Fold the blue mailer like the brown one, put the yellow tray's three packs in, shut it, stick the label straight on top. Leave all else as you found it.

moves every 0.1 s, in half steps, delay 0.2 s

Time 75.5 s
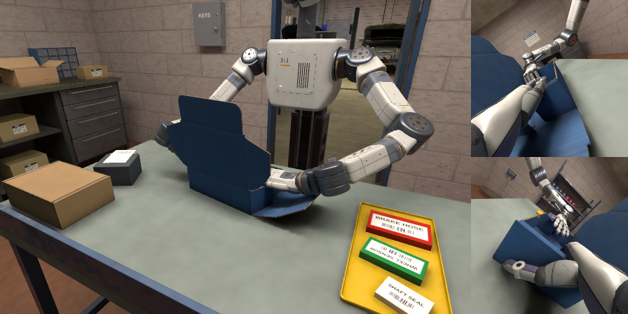C523 R476610451530593478576463447005t594514597i519532599m506537607r491532593l478541597e462581548 L524610427471589534576543451025t548393573i527356597m504350606r482355597l460375583e623565435

R489548499t505505494i500503505r498503507 Lt501503505l501502502
R491558500t506505493i500504506m500499495r498505508
R493560501t504505495i501503505r499503504l501500500 Lt502504505
Rt500503499i500500501r501500499l502500500 Lt503504505l500499499
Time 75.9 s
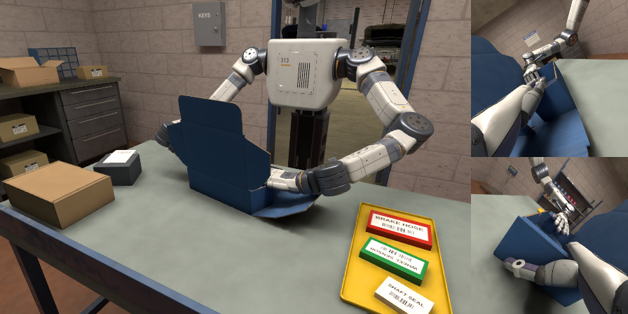C523 R475611451527593476577464447003t597517594i519533603m506536603r490533597l478541598e462582548 L525610427471589534576543451025t547393573i527356597m504350606r482355597l460377586e622565435

Rt492500507i500498498r501498497l504499499 Lt504504505
Ri500497496l505499498
Rr500498498l505498498 Lt504504505
R496556500l506498498 Lt504504504l500500499
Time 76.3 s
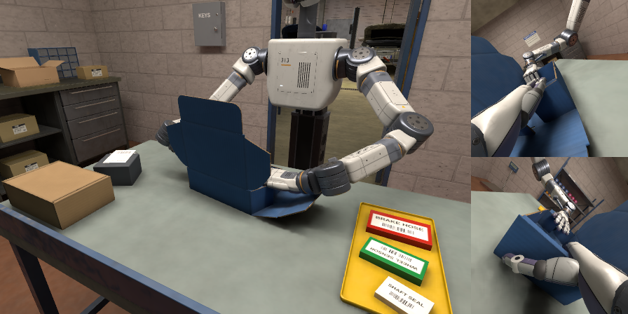C523 R475611451525594477578466447002t597517593i520534605m506536601r490535598l474544599e462581548 L525610427471589535576543451025t547394574i527356597m504350606r482355597l460377585e622565435

R496540500i499499498l506498499 Lt504504505
R496522500i499499497l506498499 Lt505505505
R496504498i498498496r501499499l506498498 Ll500500501
R496492498t497502502r501499498l506498498 Lt505505505
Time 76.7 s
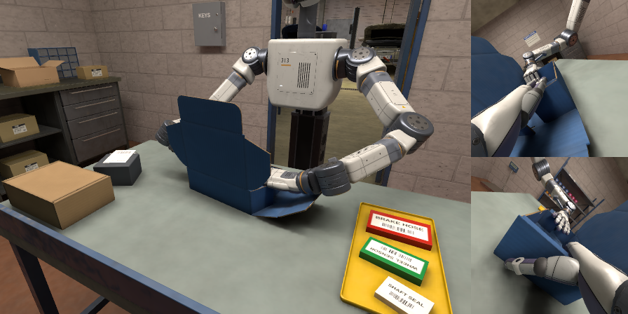C523 R475611451525594478578467447003t593516596i520534603m506536601r490534597l474544599e462581549 L525610427471589535576543451026t550394574i527356597m504350606r482355597l460377585e622565435

R497492496t492501506i500497497r502499498l506498498 Lt503504505l500500501
Rt489500509i501497498r501498497l506498498 Ll500499499
R496500494 Lt503504505
Ll500500499
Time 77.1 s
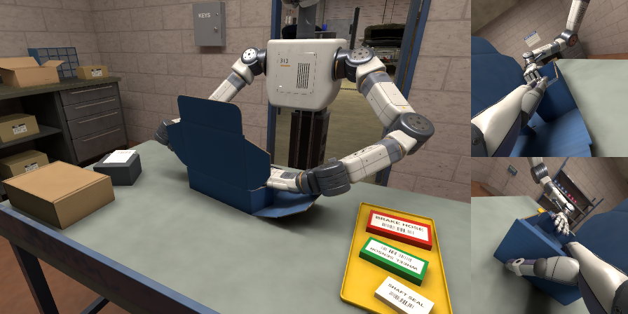C523 R475610452528594479576465446004t589516600i519533602m506536601r491534597l474543599e462581549 L524610427471589534576543451027t553395574i527356597m504350606r482355597l460377585e623565435

R496502496i500499498m500499498r499499498l505499499
Ri500499495m500499495r498498494 Lt502504505
Rr498497493 Lt502505505
Ri499497494r498495491 Ll500501501
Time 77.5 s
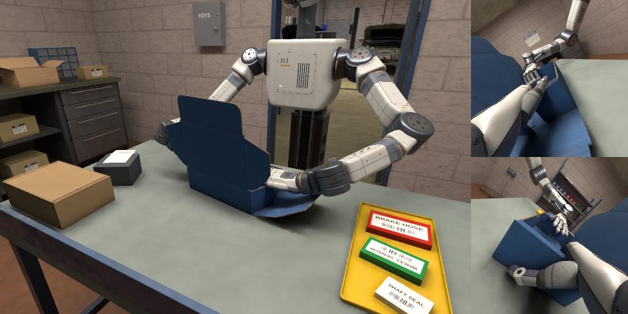C523 R475609452530593479576464446006t583513605i520533602m506535600r491533596l477543598e462581549 L524610427471589534576543451027t555396574i527356597m504350606r482355597l460377585e623565435

Ri499496492m500499498r500494490 Lt503505505
Ri498495491r502494489 Lt503504505
Ri499494492m500499500r503494489 Lt504504505l500501501
Lt503504505l500501502
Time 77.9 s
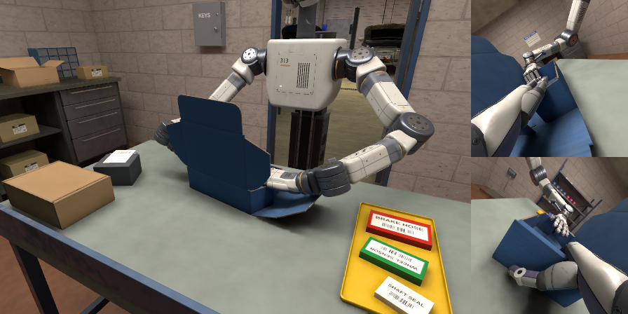C523 R476609452530593479576464447006t583513605i519533598m506535596r489533593l478542598e462581548 L524610427471589534576543452027t552396574i527356597m504350606r482355597l460377585e623565435

Lt501503504
Ri501501504m500501501r500501503 Lt501503504
Ri501501505r499502504 Lt501503504l499499499
Ri501502505r499502505 Lt501503504l499500499
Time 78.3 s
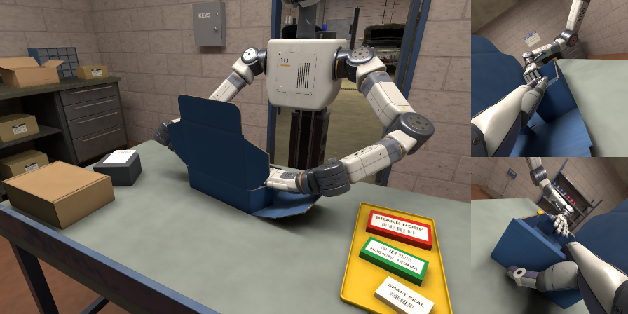C523 R476609452530593479576464447006t584511604i519531596m506534596r491531590l479541597e462581548 L524610427471589535576543451027t553395575i527356597m504350606r482355597l460378586e623565435

Ri501501503 Ll499499499
Ri500499499r500499500 Lt500502503l500499499
Ri499497495m500499499r500499497
Lt500502503l501502501
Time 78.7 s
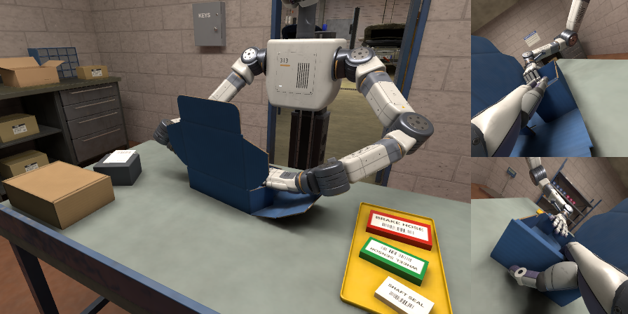C523 R475609452529593478576464446006t582513605i520533602m506535597r490533595l478542598e462581549 L524610427471589534576543451027t552395574i527356597m504350606r482355597l460378586e623565435

Ri499498495r501498496 Ll501503503
R499504493i499497494r502497495 Lt500502504l500499498
Ri499497493r502497493 Lt500502504l499497495
Ri499496493r502496493 Lt499502504l499496493
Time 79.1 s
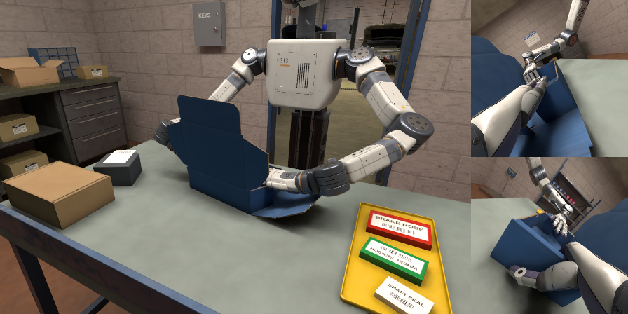C523 R475609452530593479576464446005t582513605i519533599m506534596r491533593l478542597e462581548 L524610427471589534576543451026t550394573i527356597m504350606r482355597l461381590e623565435

R496504496r501496493 Lt499502504l499497494
Ri500495496r499496495 Ll499497495
Ll499498495
R493508496503504504500 Ll499498495
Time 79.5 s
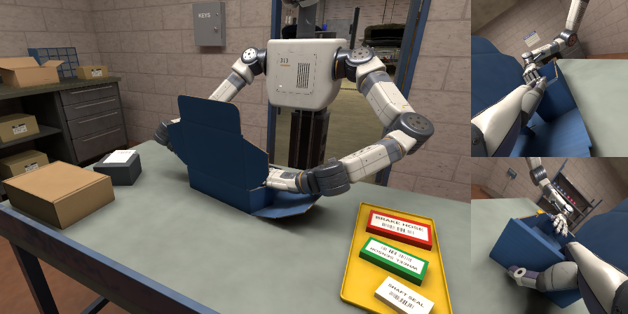C523 R475609451530593479576464447006t583512605i519532596m506534596r492532591l478541597e462581548 L524610427471589534576543451026t550394573i527356597m504350606r482355597l460378587e623565435

R492514498504504506500 Ll499498494
R491524500 Ll499497493
R491534500502502501500 Ll500499495
R491542500i500502503r501502505 Lt500503505l500498496
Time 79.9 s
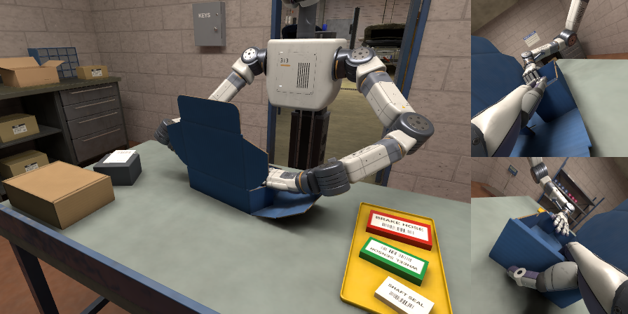C523 R475610451527594480577467446006t583511604i519531596m506534596r490531589l478541597e462581548 L525610427471589534576543451025t550394573i527356597m504350606r482355597l459376582e623565435

R491548500i500503505r501503507 Lm500501500l500499499
R493558501i500504506r500504507 Lm500497496
R495564502r500501502 Ll500501502
R496564503i500499499r500499498l501500500 Lt502504505l500501503
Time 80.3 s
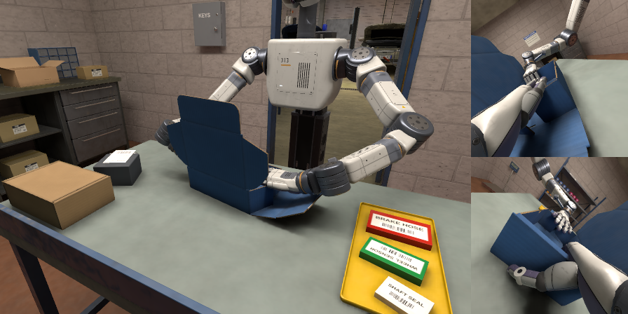C523 R475611451524595479578468446005t585513603i519533600m506534596r491533594l478542598e462581548 L525610427471589535576543451024t549394574i527356597m504352608r482355597l459374579e622565435

Ri500498497r500498496
Ri500497496m500501500 Lt503504505l500501503
Ri500498497
Ri500497496l501500500 Ll501502503
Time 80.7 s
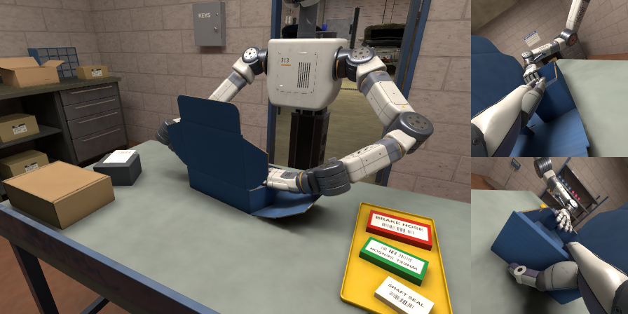C523 R474612451522595479579470446004t586515602i519533600m506534596r491533593l479541597e462581548 L525610428471589535576543451025t548394574i527356597m504350607r482355597l459375582e622565435

R493510492501500498500i500496494 L493508492501500498500t503504505l501501501
Ri501496493 Lt503504505l501501501
Ri500495492m500499500r500499499 L493512492l500501501
Ri500499500
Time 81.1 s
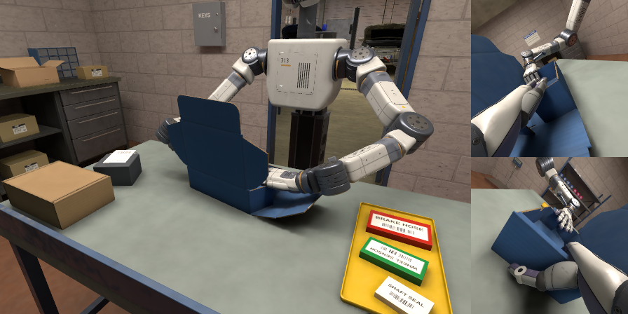C523 R473611450520596480580472447004t585514603i520532598m506535596r491533592l479541597e461580547 L524610426472589536577543452028t550396577i527356597m504350606r482355597l460377584e622565435

Ri499499501
R500522500501502494500i498499502
R504546506501502489500
R506564510502504487500i499498499 Lt501501501l500501501
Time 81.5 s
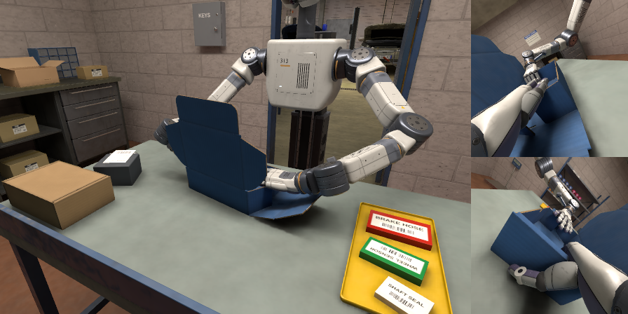C523 R473611450522595480579470446004t584514604i519532599m506534596r491532592l479541597e462580547 L524610426472589535576543452028t550396577i527356597m504350606r482355597l460377585e622565435

R505566512i500498497 Ll500500501
Lt501500500
Ri502501498 Lt501500500l500499500
Ri502502498 Lt501500500
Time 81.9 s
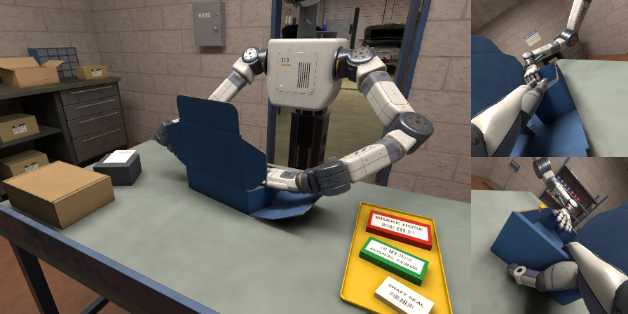C523 R474612450523595480579470446003t586514602i518531598m506534596r491532592l478541597e462580547 L524609426472589535576543452027t550396577i527356597m504350606r482355597l460377585e622565435

R504562509i502502498l501501501 Lt502500499l500499498
L496510498t503501499
Ri500499500l500501501 L496480498l500499498
Ri499498501 L496440498t504502500l499498497
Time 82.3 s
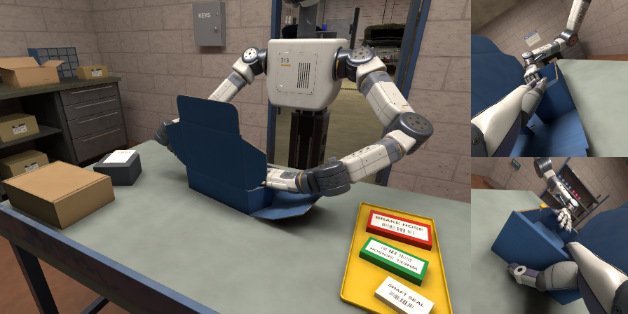C523 R474612450522595480579470446004t586515602i521533596m506534596r491532592l478541598e462580547 L524610427472589535576543452026t550395575i527356597m504350606r482355597l460378586e622565435

L496406496497502501500t503501500e521458481
Ri498498501l501499499 L496400494497502501500t502500500e517452480
Rl501499498 L505404482496502500500
Ri498498500l501498497 L516414468496502500500t501500499
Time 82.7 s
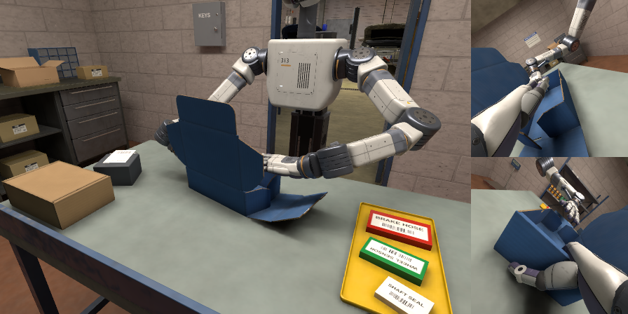C523 R474612450523595480579470446001t586517602i520532598m506534596r491532592l479542598e462581547 L525596427472590534576543451028t554396575i527356597m504350606r482355597l460378587e624561433

Ri499498498 L536442447495502502500
Ri500498496l501500500 L553476430497504501500
Ri501498495l502502501 L563500420497504501500t501500500e517482497
L564508418496504500500e513484497
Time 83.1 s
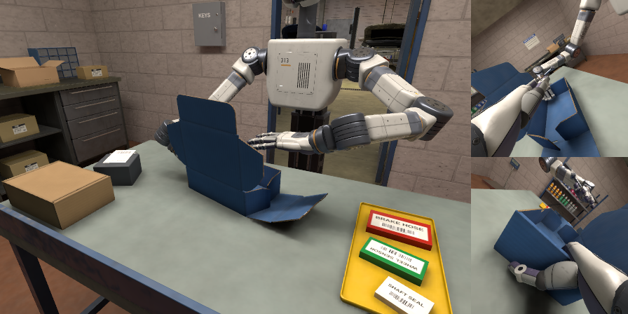C523 R474612450523595480578470445001t586517602i518532599m506534596r491532592l478540596e462581547 L533580418471591531574542447028t555396574i527356597m504350606r482355597l460378587e629552430

L565508416496502500500e509482496
L564510418496502500500
L564510418496502500500
L563512420494504499500
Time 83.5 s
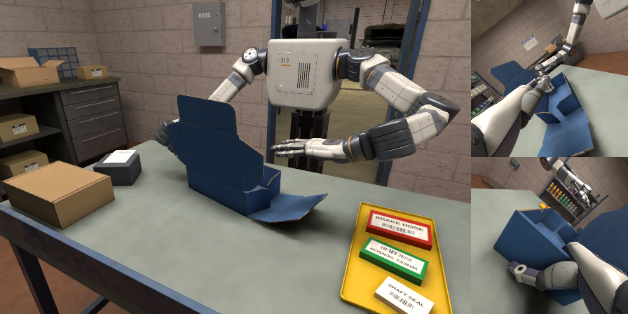C523 R474612450522595480578470445001t586517602i519532598m506534596r491532592l478541597e462581547 L547580402470591528573541445028t556396574i527356597m504350606r482355597l460378586e631548430

L554528429
L541548442496502500500
L521546463496502498500l500499498
L505526482l500498498
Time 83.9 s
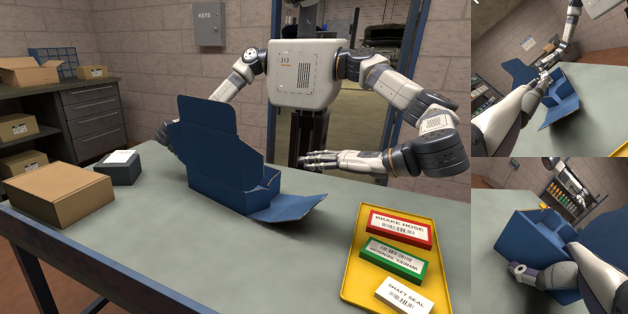C523 R474612450522595480578470445001t586517601i519532598m506534596r491532592l478541597e462581547 L559583390470592526571540442028t556396574i527356597m504350606r482355597l460378586e628547428

Ll500498497
hold
hold
Ll500499498
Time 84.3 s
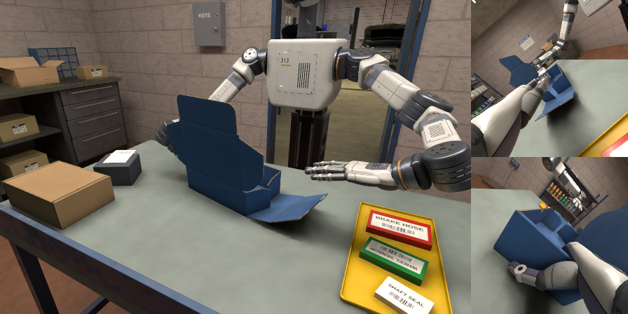C523 R474612450522595480578470445001t586517601i519532598m506534596r491532592l478541597e462581547 L561587387471592525571538441028t556396574i527356597m504350606r482355597l460378587e625547428

Ll499498497
L492506494
L488508492
L488508492
L490506493
hold
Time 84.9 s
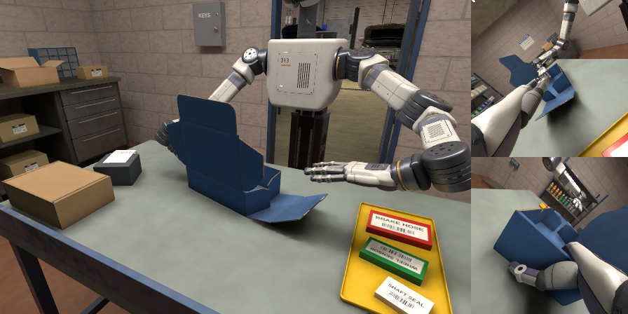C523 R474612450522595480578470445001t586517601i519532598m506534596r491532592l478541597e462581547 L561588387471592525571538441028t556396574i527356597m504350606r482355597l460379587e624547428

hold
Ll500498498
Lt505504502i499503503
Lt521524515i498512513m500502501r501503504l500498497
Lt519554533i496525521m500519512r502514512l502503503
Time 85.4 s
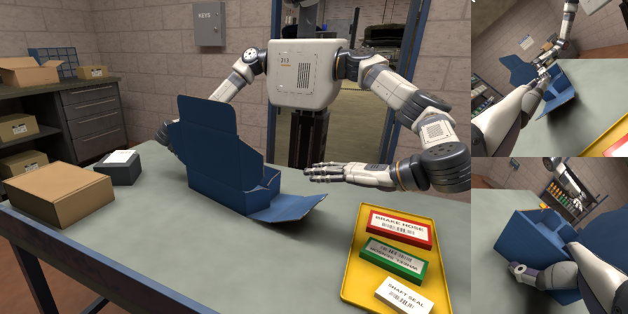C523 R474612450522595480578470445001t586517601i519532598m506534596r491532592l478541597e462581547 L561588386471592525571538441028t556397575i527357597m504350606r482355597l460377586e623547428

Lt493581546i495532523m500535517r504524519l506508509
Lt448591536m500537514r504525516l510515513
Lt443567518i498515507m500522506r503524512l508510509
Lt462537503m500511502
